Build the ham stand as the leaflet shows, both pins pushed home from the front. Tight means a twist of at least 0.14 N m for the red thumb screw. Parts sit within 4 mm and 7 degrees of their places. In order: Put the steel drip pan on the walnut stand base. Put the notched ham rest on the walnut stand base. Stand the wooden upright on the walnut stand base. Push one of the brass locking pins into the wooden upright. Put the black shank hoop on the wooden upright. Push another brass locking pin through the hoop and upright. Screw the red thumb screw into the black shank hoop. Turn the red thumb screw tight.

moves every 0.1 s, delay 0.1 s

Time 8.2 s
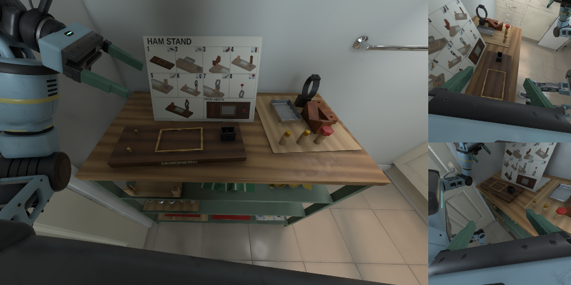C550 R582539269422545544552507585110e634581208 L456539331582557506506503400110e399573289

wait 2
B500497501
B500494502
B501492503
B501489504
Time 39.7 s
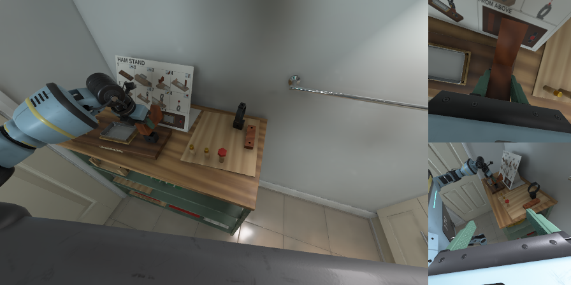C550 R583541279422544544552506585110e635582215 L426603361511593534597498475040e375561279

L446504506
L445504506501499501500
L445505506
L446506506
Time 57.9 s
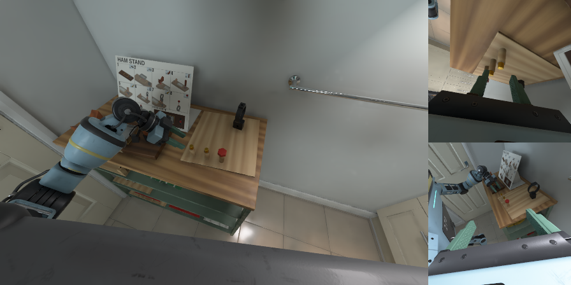C550 R583541279422545544552507585110e635582215 L472606340565576508490498600045e393592278

L501501500499499500500
hold
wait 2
L501504501
L503507501
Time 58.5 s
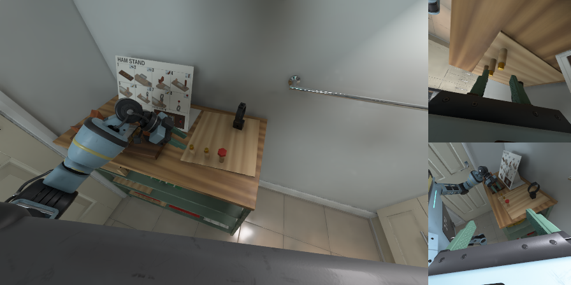C550 R583541279422545544552506585110e635582215 L473607341565576507488500599045e395592278

L506511501
L509514502
L510514502
L509511501
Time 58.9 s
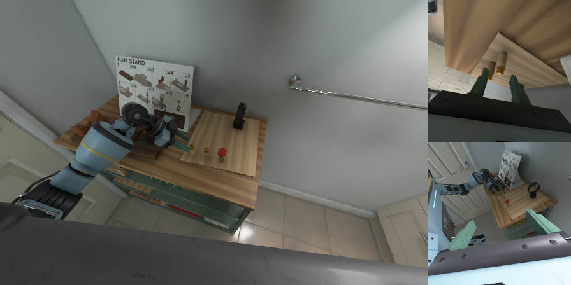C550 R583541279422545544552506585110e635582215 L476612341565576507488500599045e397594278

L506507500
L503504500
L501502501
hold
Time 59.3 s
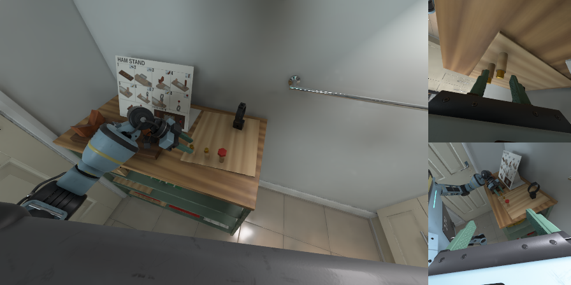C550 R583541279422545544552506585110e635582215 L478615342565576507488500599045e399595278

hold
L500499500501500500460
L500499500501500500460
L500500500500500500460
L500500500500500500470
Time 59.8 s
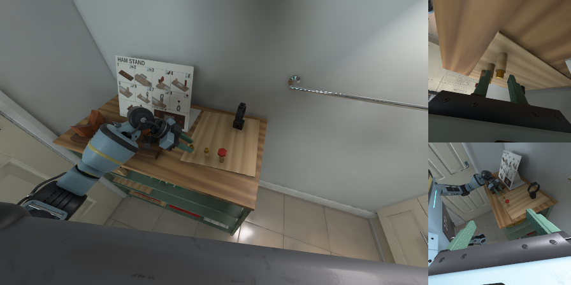C550 R583541279422545544552506585110e635582215 L478614342565576508488499599023e399595278

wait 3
L500500500
hold
hold
L500495500
L500489500
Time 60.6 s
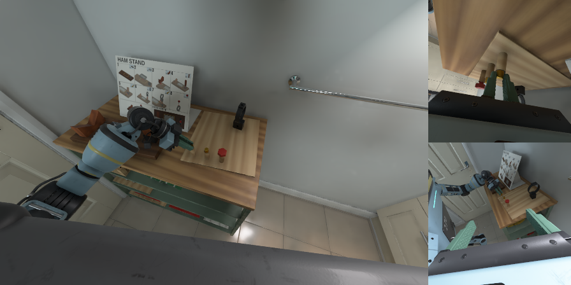C550 R583541279422545544552506585110e635582215 L478614342565576508488500599015e399595278

L500480500
L499473500
L496469498503502502500
L491471494508505503500
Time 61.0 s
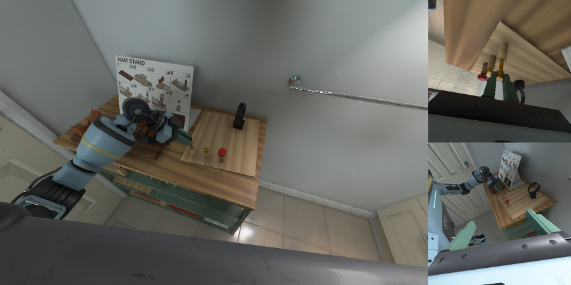C550 R583541279422545544552507585110e635582215 L478603341564576509490497599015e398591281

L482479491515510505500
L474490488522515508500
L467499486529519511500
L463505486532522514500
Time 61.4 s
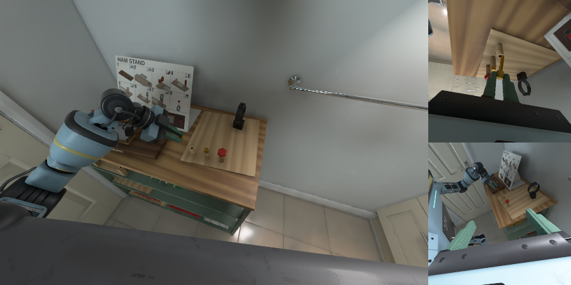C550 R583541279422544544552507585110e635582215 L469597337559579519508471595015e390588278

L463508489533524517500
L464508493532524519500
L464508496530523521500
L464508498529523524500
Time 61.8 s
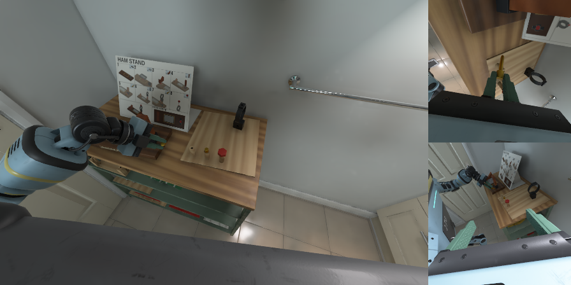C550 R583541279422544544552507585110e635582215 L453600333548578540549438561015e373582263

L465509500528522526500
L466512502527522528500
L467518505525521530500
L468523508523520531500
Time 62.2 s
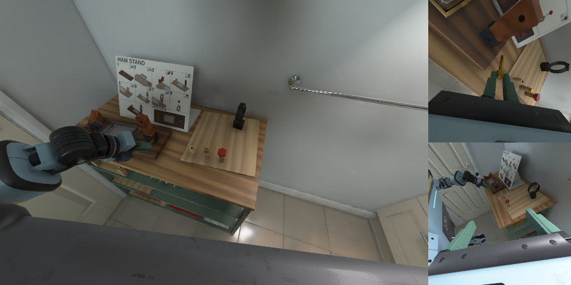C550 R583541279422544544552506585110e635582215 L437605334533573560586451512015e362570251

L472526510520518529500
L477525511517515525500
L485519509512510518500
L491512506507505512500
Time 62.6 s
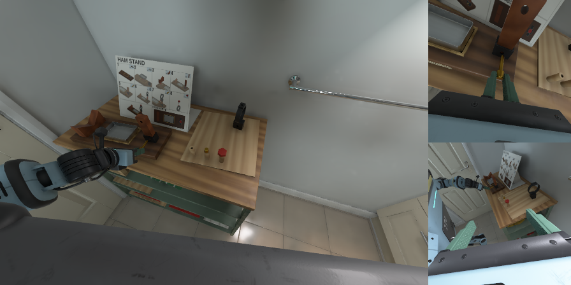C550 R583541279422545544552506585110e635582215 L426617338521564574597493479015e359567245

L495506503503502506500
L499502501
hold
hold
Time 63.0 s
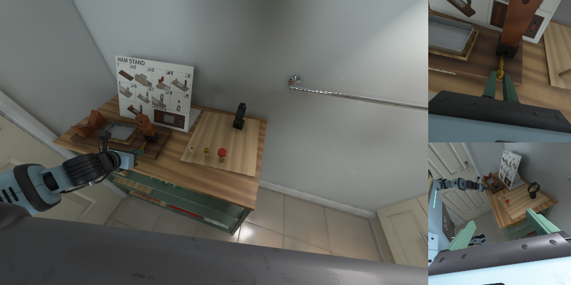C550 R583541279422545544552506585110e635582215 L425619339519563575597499477015e360569245

hold
L501499501501500500500
L502499502
L503500503501501499500
L504500505502501499500
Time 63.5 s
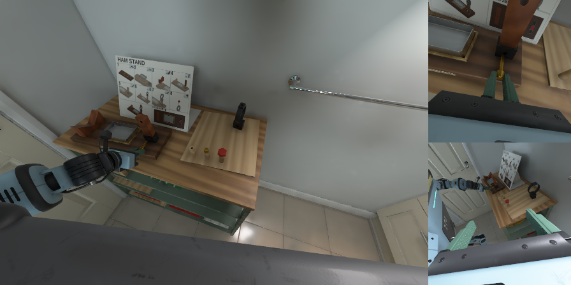C550 R583541279422545544552506585110e635582215 L425618340519562576597499476015e360570246

L504500507
L504499508e503504507
L504499511e503504508
L504500513e505508508
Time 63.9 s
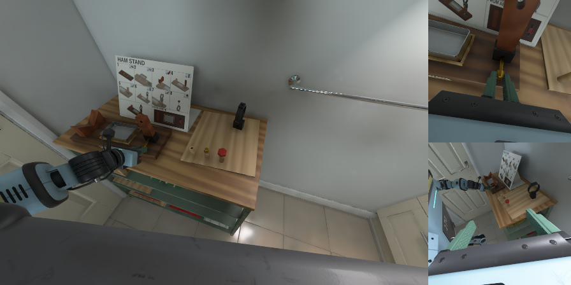C550 R583541279422545544552507585110e635582215 L427618343520561577597499476015e361571247

L504500515e507511508
L504500515
L504500514
L503500511500501499500
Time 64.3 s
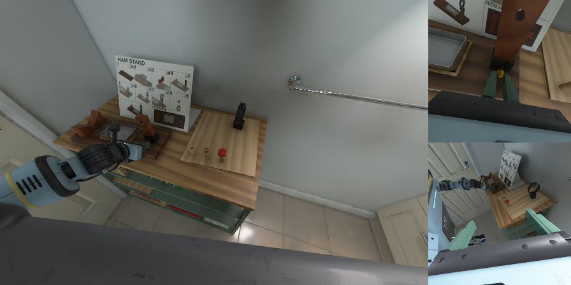C550 R583541279422545544552506585110e635582215 L429618350520561576597499476015e365577252

L502500507
L501500504
hold
hold
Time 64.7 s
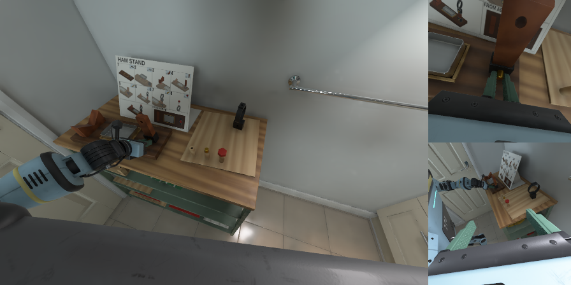C550 R583541279422545544552506585110e635582215 L429618352521561576597498475015e366578253

hold
L501500502500500500522
hold
hold
hold
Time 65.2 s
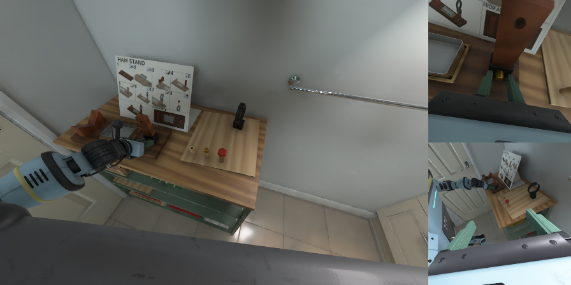C550 R583541279422545544552507585110e635582215 L430618352521562576597498475037e366578254

hold
hold
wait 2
L498497496
L498494491
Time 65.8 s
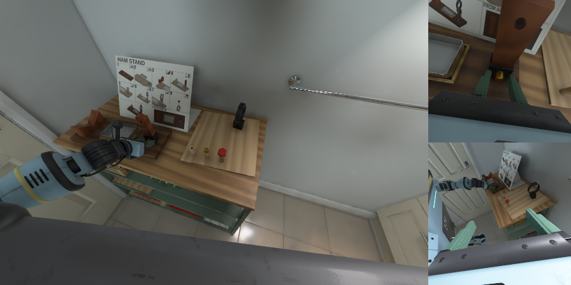C550 R583541279422545544552507585110e635582215 L429618352521561576597498475037e366577253

L502491485
L508489481499500501515
L519486481499501501500
L530486485498502501500
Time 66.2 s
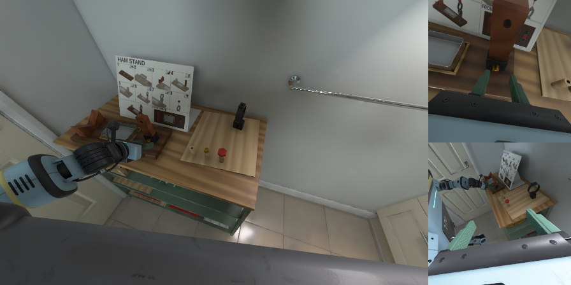C550 R583541279422545544552506585110e635582215 L433613344521562575597499474052e364575252

L540486493497503501500e517519521
L548487500497504501500e527525531
L551488505497504501500e536527537
L551488509497503501500e541523539
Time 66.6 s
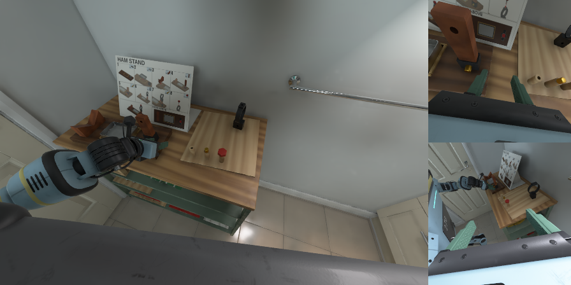C550 R583541279422545544552506585110e635582215 L450608343523565572595499470052e371582259

L550488512497503501500e544517540
L550488514497503501500e546511538
L550489515497503501500e547507536
L549489517498503501500e547502534
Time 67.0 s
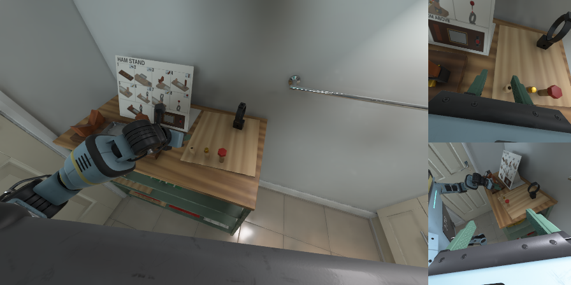C550 R583541279422545544552506585110e635582215 L472602348525569568594499466052e390590277

L548490518498503501500e546498531
L547489520498503501500
L547489521498503501500
L547490522498503501500
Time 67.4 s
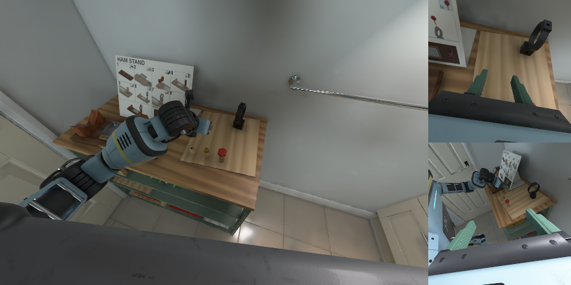C550 R583541279422545544552506585110e635582215 L496597357527572564592499461052e417588293

L546490523498503500500
L544490525498502500500
L543490527498502500500
L542491528498502500500
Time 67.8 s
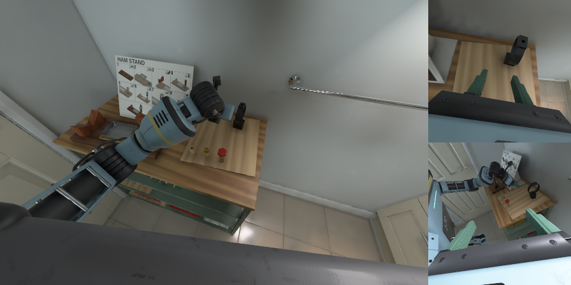C550 R583541279422545544552506585110e635582215 L517593368529575560590499457052e437580301

L536493527499502500500e537469511
L529494525500502500500e530469509
L519495519500501500500
L511498512
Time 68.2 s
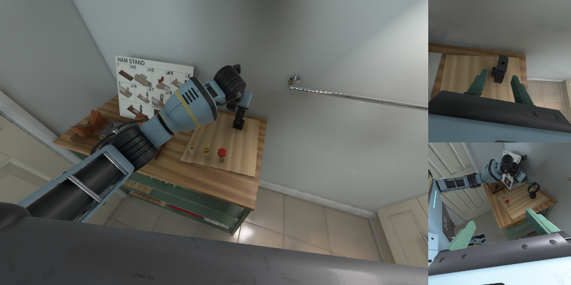C550 R583541279422545544552507585110e635582215 L530590378530576557589499455052e452568304

L505499506
hold
L500500501
hold
L500500500
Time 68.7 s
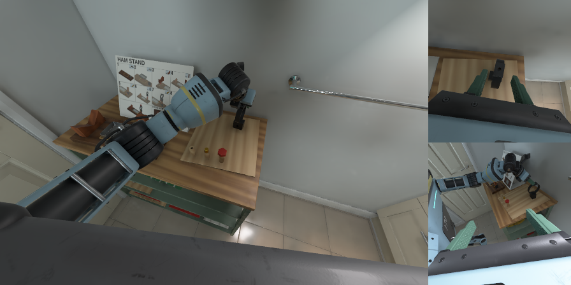C550 R583541279422545544552506585110e635582215 L532590380530576557589499455052e454567304

hold
hold
L500503502
L502506505
L504510509500501500500
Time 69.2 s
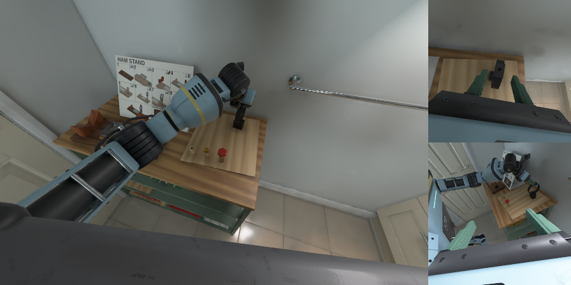C550 R583541279422545544552506585110e635582215 L532591381530576558589499455052e455567304

L505513511
L504513510
L504510508
L503507506
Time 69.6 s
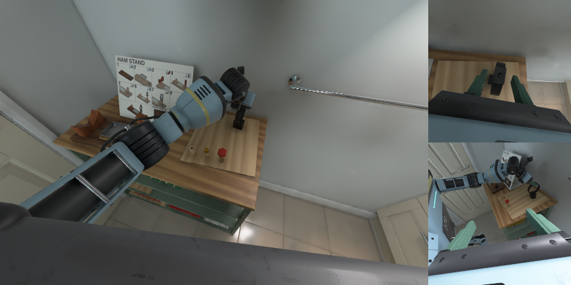C550 R583541279422545544552506585110e635582215 L534596384531576557589498454052e459566303

L502504503
hold
hold
L500501500500500500460
L500501500500500500460
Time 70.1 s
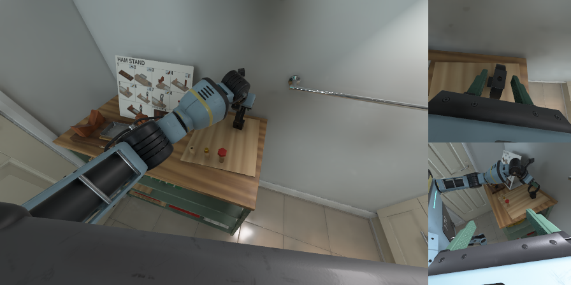C550 R583541279422545544552506585110e635582215 L534598386531576557589499454052e461565303

L500500500500500500460
L500500500500500500464
hold
L500500500
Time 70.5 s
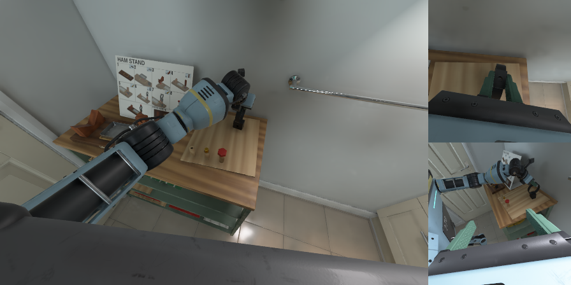C550 R583541279422545544552506585110e635582215 L534598386531576557589498454024e461565303

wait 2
L499495500
L497490500
L490482498500499500500
L481478494
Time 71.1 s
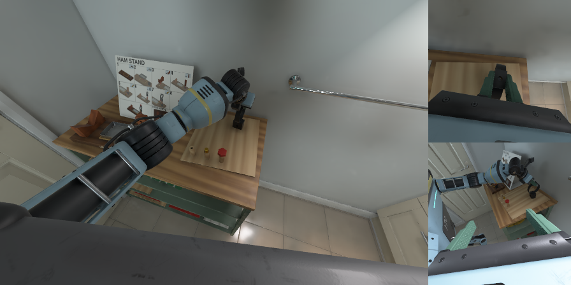C550 R583541279422544544552507585110e635582215 L533596386530576557589499454024e458565303

L470474491500498499500
L461474489500497499500
L454476488500497500500
L451477488500497500500
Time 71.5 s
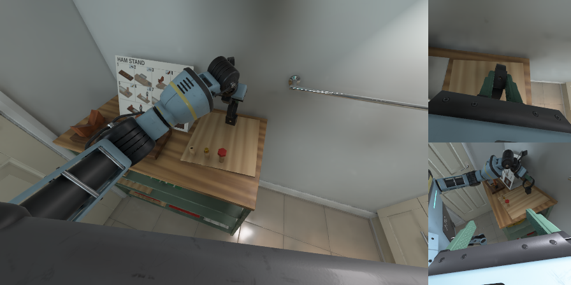C550 R583541279422544544552507585110e635582215 L519585382529576558591498458024e441566306

L450477487500497500500
L451477487500497500500
L451477487500497500500
L450477487500496500500
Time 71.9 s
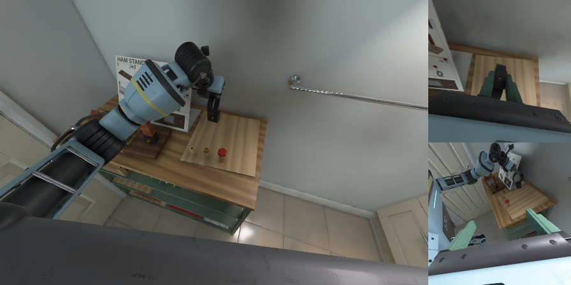C550 R583541279422544544552507585110e635582215 L500577377526577559592498461024e427567305

L450477487500496500500e463499491
L450477487501497500500
L450477487501497500500
L450477487500496500500
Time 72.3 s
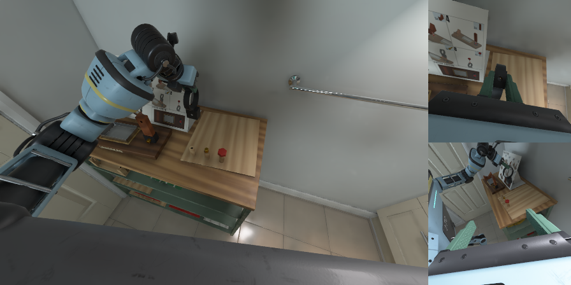C550 R583541279422544544552507585110e635582215 L475566371522576561594499467024e406565300

L450476487500496500500
L450477487500497500500
L449480486500497500500
L449484486501497500500
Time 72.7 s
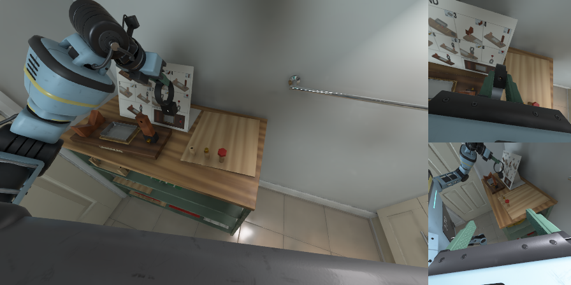C550 R583541279422544544552507585110e635582215 L456558366519576561596499471024e395562296

L454490488501497500500
L461495490500497500500
L472499493500498500500
L482500495
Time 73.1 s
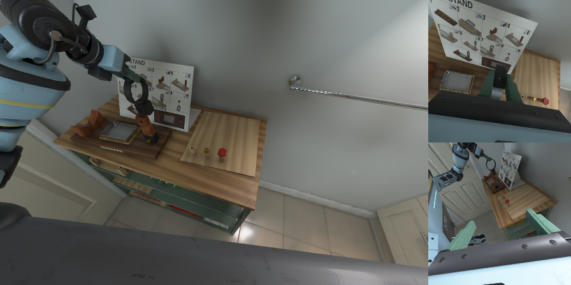C550 R583541279422544544552507585110e635582215 L434553360516576563597499476024e380560285

L492500497
L498499499
hold
hold
hold
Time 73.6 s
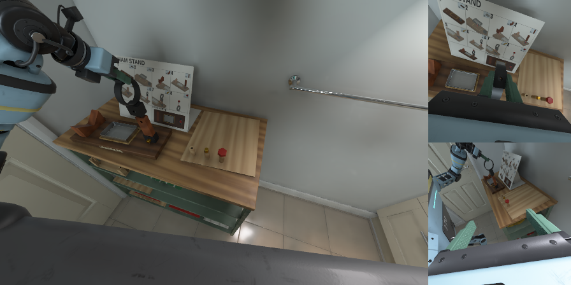C550 R583541279422545544552507585110e635582215 L431554360516576563597499476024e378560283

L500501500501499500500
L501503500
L501506500
L501508500
L500510500
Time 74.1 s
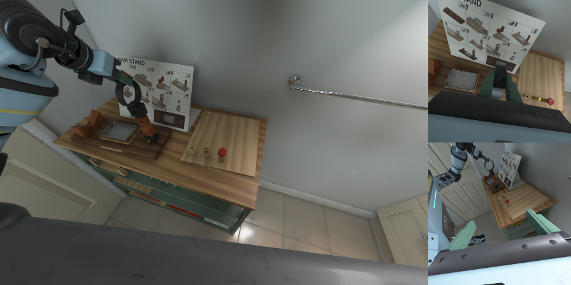C550 R583541279422545544552506585110e635582215 L431556360516576564597499477024e378561283

L500511500
L500514499
L500516499
L500515500
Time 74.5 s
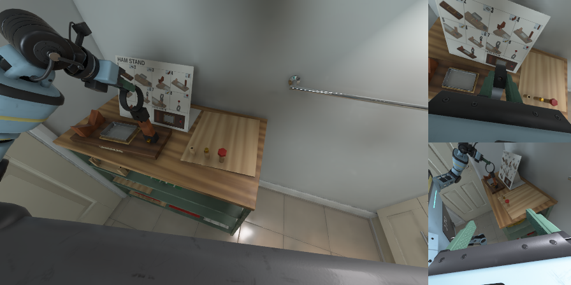C550 R583541279422545544552506585110e635582215 L431562360516576564597499477024e377565280

L500512500
L500508499
L500504499
hold
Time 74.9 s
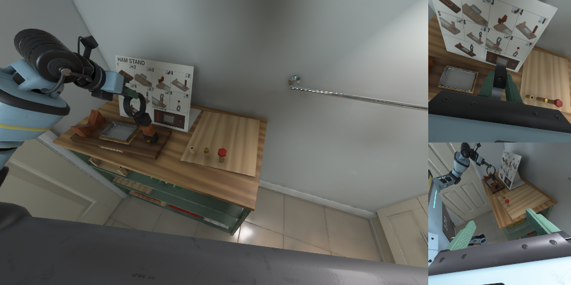C550 R583541279422545544552506585110e635582215 L431567360516576564597499477024e376566278

hold
hold
L500502501500499500520
hold
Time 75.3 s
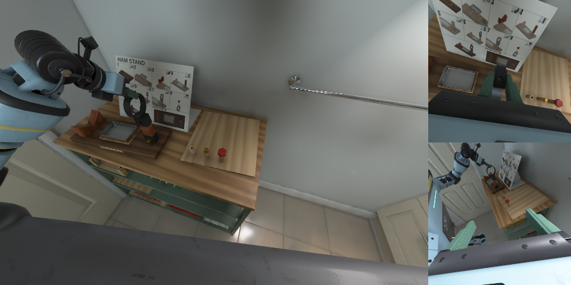C550 R583541279422545544552506585110e635582215 L431567360515575564597499477029e376566278

hold
hold
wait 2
L499496497
L498492492
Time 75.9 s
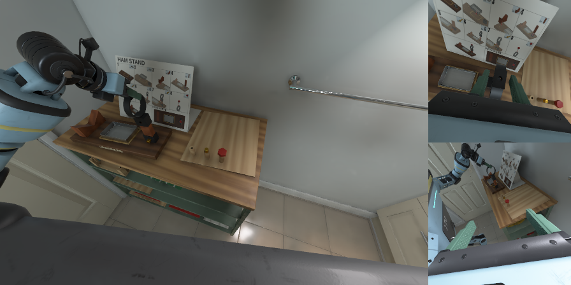C550 R583541279422545544552507585110e635582215 L431568360515575564597499478044e376566278

L498486486500500499500
L499482480498498497500
L503483473495494492500
L510487468492490486500
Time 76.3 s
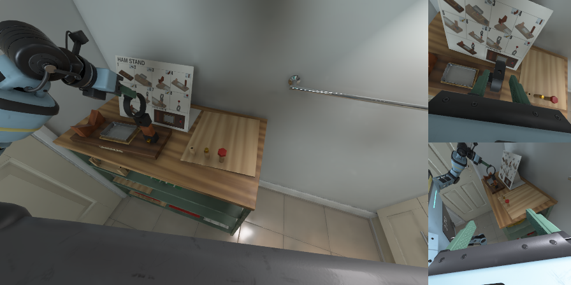C550 R583541279422545544552506585110e635582215 L431562354516576563598497479044e374564277

L519498466488484479500
L527508468484479474500
L533518473481476472500
L536524478478475471500
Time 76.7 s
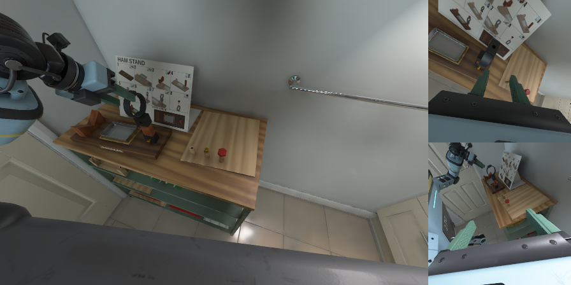C550 R583541279422545544552506585110e635582215 L440561339528580553592462510044e376568277

L538528482476474472500
L539530486475474475500e524532506
L540533490474474477500
L541535493473474478500
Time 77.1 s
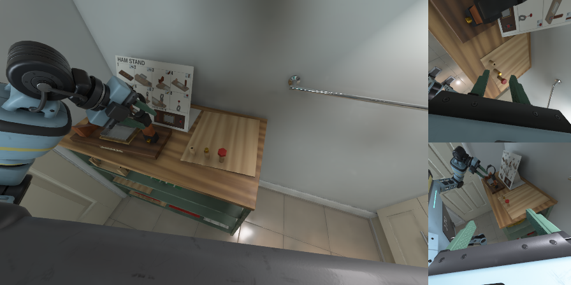C550 R583541279422545544552506585110e635582215 L456574331544582536558443559044e385582279

L540536497472475481500
L539537501472477483500
L538538505473479486500
L536538508475481488500
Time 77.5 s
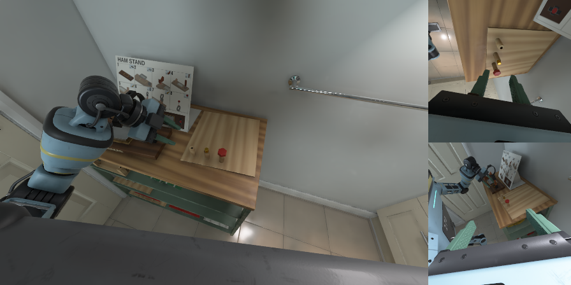C550 R583541279422545544552506585110e635582215 L474590331557580519515467593044e399595279

L531534511480484491500
L524528511484488494500
L517520509489492496500
L510513507493495497500
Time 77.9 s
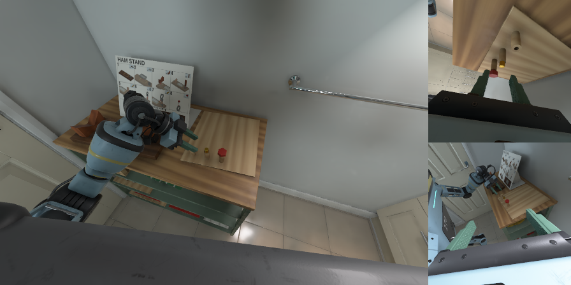C550 R583541279422545544552506585110e635582215 L487604335563577509492496600044e409601279

L504506503
L501501501
hold
hold
hold
